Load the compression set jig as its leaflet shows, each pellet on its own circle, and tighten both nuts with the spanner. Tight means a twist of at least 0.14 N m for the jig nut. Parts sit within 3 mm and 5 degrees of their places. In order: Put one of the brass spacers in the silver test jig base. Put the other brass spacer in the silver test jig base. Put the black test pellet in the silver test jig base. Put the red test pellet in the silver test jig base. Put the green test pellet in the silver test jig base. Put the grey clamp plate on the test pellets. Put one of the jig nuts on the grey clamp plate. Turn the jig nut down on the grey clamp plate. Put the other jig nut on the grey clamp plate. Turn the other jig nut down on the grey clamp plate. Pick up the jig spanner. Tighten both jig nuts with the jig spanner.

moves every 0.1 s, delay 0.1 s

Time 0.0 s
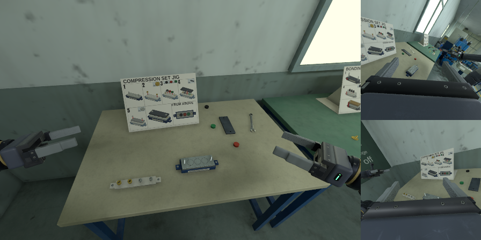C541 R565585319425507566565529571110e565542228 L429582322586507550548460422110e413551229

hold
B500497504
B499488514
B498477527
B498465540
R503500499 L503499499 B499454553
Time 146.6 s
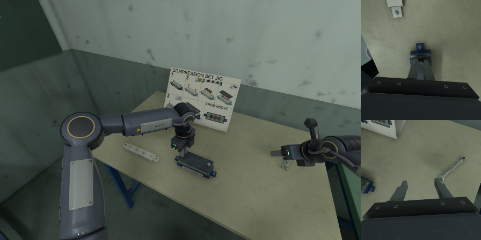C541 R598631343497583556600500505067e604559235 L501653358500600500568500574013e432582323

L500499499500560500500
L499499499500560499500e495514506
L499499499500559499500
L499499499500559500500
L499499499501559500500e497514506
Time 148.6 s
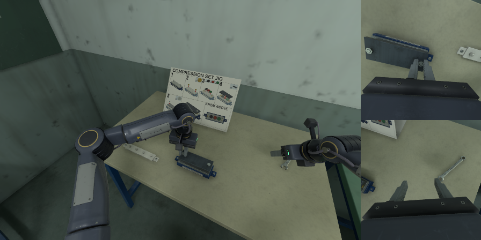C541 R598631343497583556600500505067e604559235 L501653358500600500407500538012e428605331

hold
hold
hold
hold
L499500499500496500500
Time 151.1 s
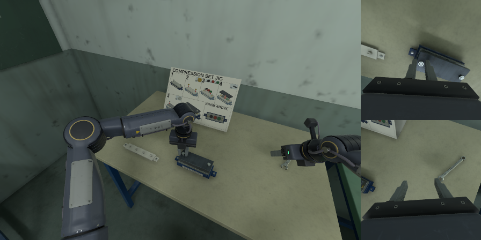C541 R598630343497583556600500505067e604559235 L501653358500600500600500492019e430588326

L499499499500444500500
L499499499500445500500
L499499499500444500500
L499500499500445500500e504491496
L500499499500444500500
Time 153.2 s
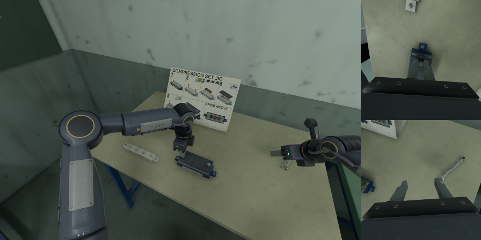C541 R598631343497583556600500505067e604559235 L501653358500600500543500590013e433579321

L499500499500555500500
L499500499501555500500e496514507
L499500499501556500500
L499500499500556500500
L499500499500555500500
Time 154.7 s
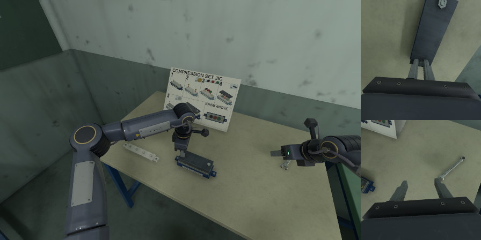C541 R598630343497583556600500505067e604559235 L501653358500600500466500406012e428598329

L499500500501556500500e499510503
L499500500500555500500
L499500500500555500500
L499500500501555500500e500509502
L499500500501555500500
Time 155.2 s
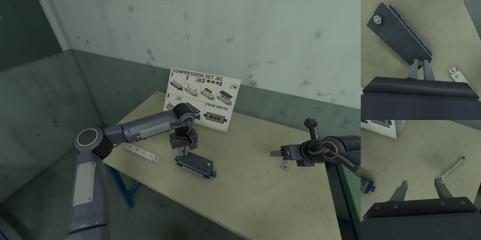C541 R598631343497583556600500505067e604559235 L501653358500600500402500480012e428602330

L499500500501556500500
L499500500500553500510
L499500500500534500507
L499500500501513500500
L499500500501502500500
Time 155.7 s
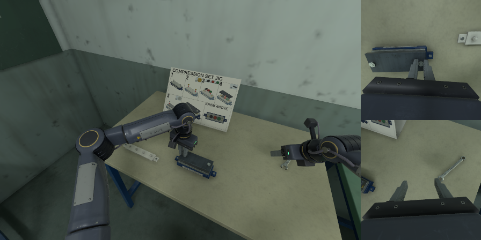C541 R598631343497583556600500505067e604559235 L501653358500600500417500556019e429605331

L500499499500496500500e501503501
L500499498500476500500e500500500
L499499498500454500500
L499499499500443500500
L500499500500440499500e499493498
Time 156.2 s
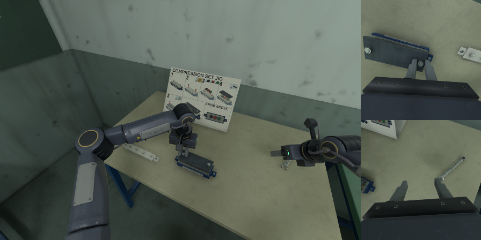C541 R598631343497583556600500505067e604559235 L501653358500600500401500517019e428604331

L500499499500440499500
L499499499500440500500e500494498
L499499499500440500500
L499499499500441500500
L499499499500440500500e500492498
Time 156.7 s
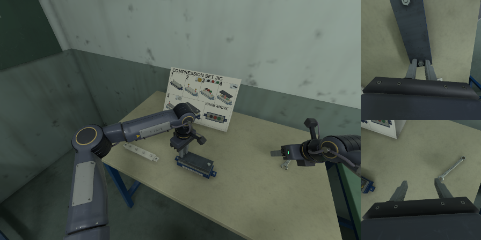C541 R598630343497583556600500505067e604559235 L501653358500600500440500420019e429600330

L500499499500441499500
L499500499500440499500
L499499499500441500500
L499499499500441500500e502491497
L500499499500440499500
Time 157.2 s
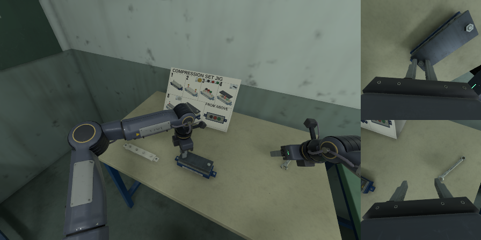C541 R598631343497583556600500505067e604559235 L501653358500600500532500405019e429595328

L499499499500440499500
L499499499500441500500
L499499499500440500500e504489496
L500499499500441500500
L499499499500441500500
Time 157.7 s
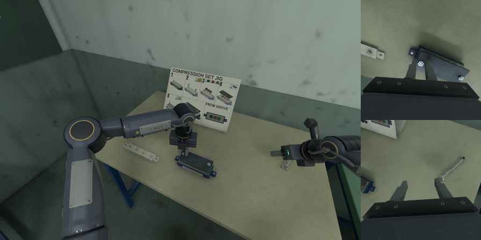C541 R598631343497583556600500505067e604559235 L501653358500600500600500494019e430589326

L499499500500440500500e504489496
L499499499500441500500
L499499499500440499500
L500499499500440499500
L500499499500444500500e506491495
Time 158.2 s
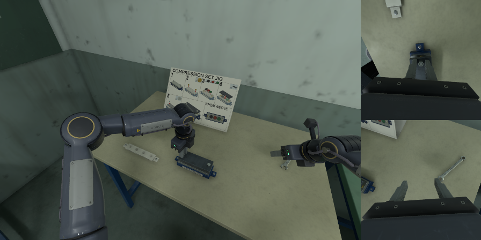C541 R598631343497583556600500505067e604559235 L501653358500600500561500579019e432582323

L499500499499465500500
L499499499500486500500
L499499500
hold
hold
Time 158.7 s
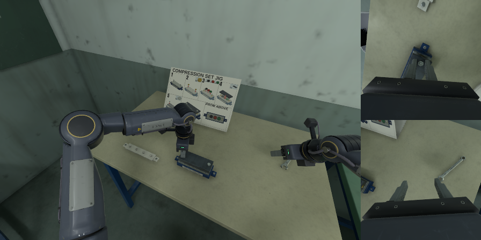C541 R598630343497583556600500505067e604559235 L501653358500600500511500599019e434579321

hold
L499499499500500500490
hold
hold
hold
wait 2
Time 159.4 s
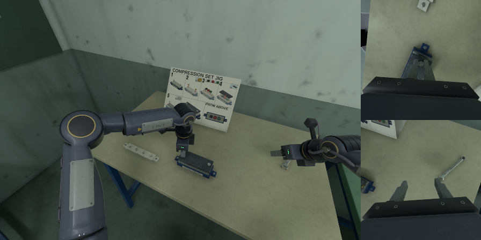C541 R598630343497583556600500505067e604559235 L501653358500600500512500599013e434579322

L499499499500513499497
L500499499500535500497
L500500499500551500506
L500500499500555500500
L500500499500557499500e494514507
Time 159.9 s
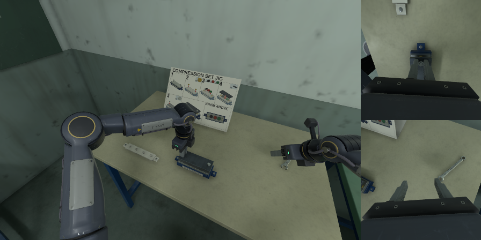C541 R598630343497583556600500505067e604559235 L501653358500600500552500585013e433581323

L500500499500556499500
L500500499501557499500
L500500499501557499500e496513505
L500500499500557500500
L499500499500557500500
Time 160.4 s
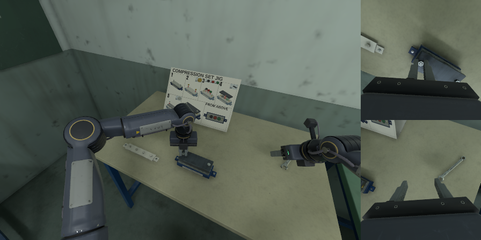C541 R598631343497583556600500505067e604559235 L501653358500600500599500487012e430588326

L499500499500556500500e497514505
L499500499500557500500
L499500499500557500500
L499500499500557499500
L499500499500549499500
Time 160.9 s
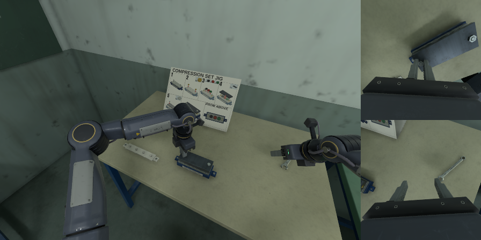C541 R598630343497583556600500505067e604559235 L501653358500600500539500408012e429594328

L499500499500534500500e499509503
L499499499500523500500
L499499499500520500500
L499499499500519500500
L499500499500519500500
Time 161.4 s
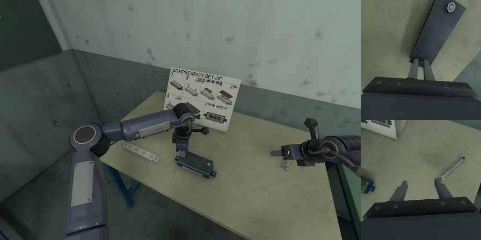C541 R598630343497583556600500505067e604559235 L501653358500600500485500401012e428597329

L499500499500527500500
L499500499500541500500
L499500499500540500500e500509503
L499500499500522500500
hold
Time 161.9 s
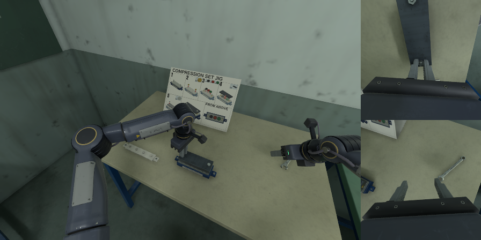C541 R598631343497583556600500505067e604560235 L501653358500600500434500425012e428600330

hold
L499499499500500500510
L499499499500500500507
hold
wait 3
R499497499500500500466 L499498499
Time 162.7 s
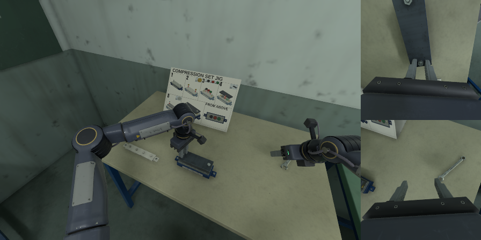C541 R598631343497583556600500505067e604559235 L501653358500600500433500425019e428601330

R499489499500499500500 L497490499500497499500
R500481500500497500500e510510496 L492481498499493498500
R507487504498488499500e529527504 L480478495498485496500
R513500508495478499500e540539516 L469482492496477494500
R515510510494472499500e539542525 L465487492496473493500
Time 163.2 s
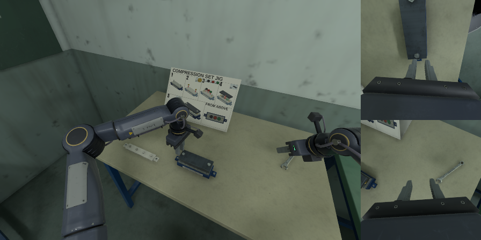C541 R600626344491584553599499517036e609565234 L496646357504600498446501416019e424598328

R513513509494471498500 L466490493496472493500
R512513508495471497500 L467492493497472492500
R511512506495472496500 L469492494498472492500
R512512505496472496500 L470492495499473492500e463498472
R512512506496472496500 L470492495500472491500
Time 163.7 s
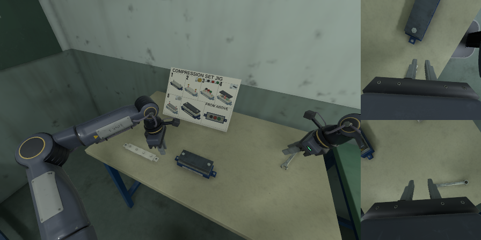C541 R607633349472590534577500564033e625584249 L479641354520598499495500400019e403594315

R512512506496473495500 L471493495501473491500
R512511505497472494500 L469493496501473492500
R513511505498472495500e498512532 L470493497502473492500
R514511506498471494500e495509532 L469492497503472492500
R514511506498472494500 L469492497504472493500
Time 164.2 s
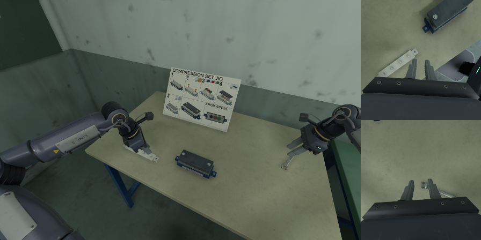C541 R614639352467594512535500594033e627594266 L463638352531594516544500410019e385591296

R513511506499472494500 L467492497505473494500e482491457
R515512506500472494500 L466492496505473494500
R515512507501472493500 L464491496506473494500
R516512507501472493500 L463491496506474495500
R517512508501472494500 L463491496506475496500
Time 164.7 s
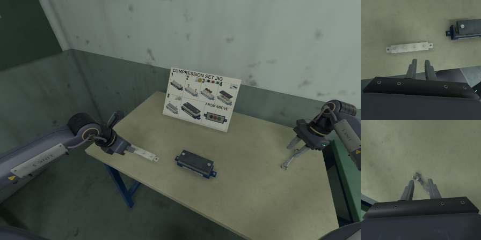C541 R622646356476597496484500599033e624599280 L445634350528587540582500443019e376586272

R518514510502471494500 L469493497505481498500
R518514510503472494500 L478495497503487499500
R516512509503477495500 L489497499502494499500
R513509507502483496500
R507505504501490498500
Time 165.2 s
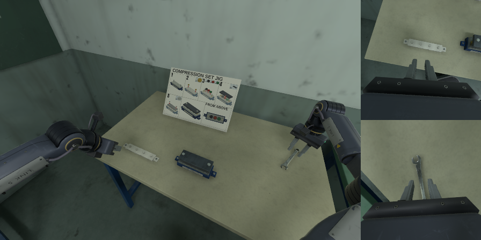C541 R631653361488599491441500580033e620604290 L433631350519583552594500466019e376582256

R502501501
hold
R500499499
R500501499
R501508499
R501517499
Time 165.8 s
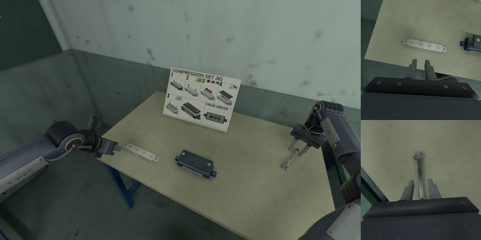C541 R632654362489599491436500577033e619605292 L434631350519583552594500466019e376583256

R501522499
R500524498
R500518499
R500512499
R500505499
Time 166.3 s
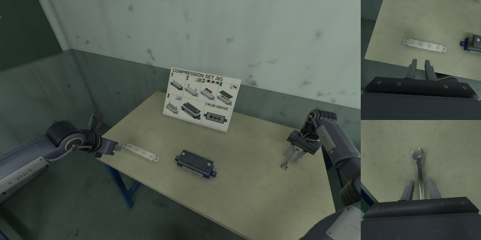C541 R633665362489599491436500577033e621609291 L434631350519583552594500466019e376583256

hold
hold
R499499500501500500466
hold
hold
R500499499
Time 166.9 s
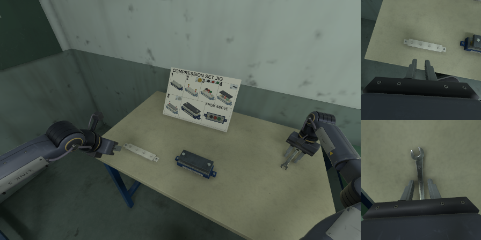C541 R633667362489599491436500577033e621610291 L434631350519583552594500466019e376583256

hold
hold
hold
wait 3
R499487499
R498473499500502500500
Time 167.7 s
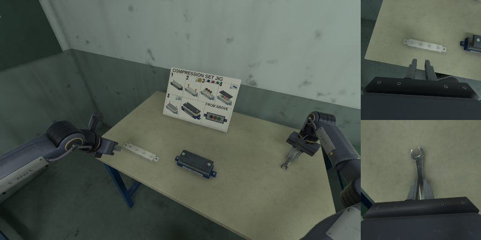C541 R633667362489599491436500577013e621610290 L434631350519583552594500466019e376583256

R491460497500507500500
R482456494500512500500
R467463490500515500500
R455476486500517500500
R448490484499517501500
